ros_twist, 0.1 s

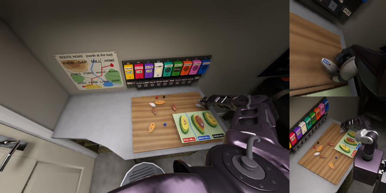R 421 -601 36, 0 0 -100, 73 -68 0, 38, tips 13 14 104, 18 65 105, 3 65 105, -11 65 102, -23 67 92. Base. Head -17 50. Camera 125 -27 684, 62 -19 -77, -29 -96 0

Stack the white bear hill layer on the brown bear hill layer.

twist: {linear: {x: -0.003, y: -0.001, z: -0.015}, angular: {x: 0.00, y: 0.00, z: 0.00}}
gripper: {position: 0.038}
thumb: {thumb_x: 0.000, thumb_y: 0.000, thumb_z: 0.000}
index: {index_x: 0.000, index_y: 0.000, index_z: 0.000}
middle: {middle_x: 0.000, middle_y: 0.000, middle_z: 0.000}
ring: {ring_x: 0.000, ring_y: 0.000, ring_z: 0.000}
little: {little_x: 0.000, little_y: 0.000, little_z: 0.000}
cmd_vel: {linear: {x: 0.000, y: 0.000}, angular: {z: 0.00}}
head: {pan: 0.00, tilt: 0.00}
